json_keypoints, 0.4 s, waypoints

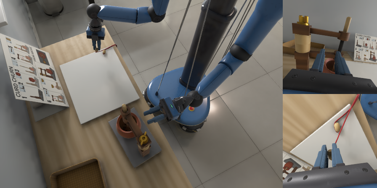R 375 -474 97, 26 5 -96, -57 82 -11, 16. L 581 52 225, 86 -51 0, -51 -86 0, 30. Base. Camera 822 215 1054, -34 -28 -90, -61 80 -2
{"right": {"points": [343.5, -479.8, 212.6, 384.7, -488.3, 98.9, 364.5, -459.2, 94.9]}, "left": {"points": [477.3, 112.8, 224.5, 568.2, 30.6, 224.8, 593.5, 73.8, 224.7]}, "base": [0.0, 0.0, 0.000]}

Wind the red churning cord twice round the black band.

{"right": {"points": [384.7, -487.7, 222.5, 437.6, -470.1, 115.8, 431.6, -451.1, 117.8]}, "left": {"points": [477.3, 113.0, 224.5, 568.2, 30.7, 224.8, 593.5, 73.9, 224.7]}, "base": [-0.1, 0.0, 0.000]}
